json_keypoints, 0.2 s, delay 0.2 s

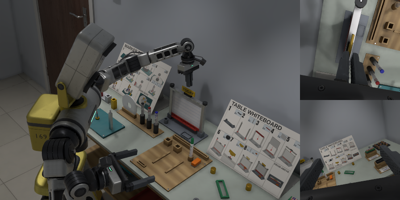R 345 -298 480, 81 58 -7, 57 -82 -10, 110. L 467 552 279, 13 -11 -99, -64 -77 0, 5. Base. Camera 468 -1180 1310, -10 83 -55, 99 13 2
{"right": {"points": [247.1, -367.2, 488.4, 307.6, -244.9, 486.1, 381.8, -351.0, 473.7]}, "left": {"points": [450.8, 565.1, 396.7, 458.7, 542.2, 278.5, 474.9, 561.8, 278.5]}, "base": [0.0, 0.0, 0.000]}

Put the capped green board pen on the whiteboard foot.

{"right": {"points": [247.0, -367.3, 488.4, 307.6, -245.1, 486.1, 381.7, -351.2, 473.7]}, "left": {"points": [444.9, 525.9, 402.1, 453.4, 487.8, 285.2, 483.0, 535.8, 285.3]}, "base": [0.0, -0.1, 0.000]}
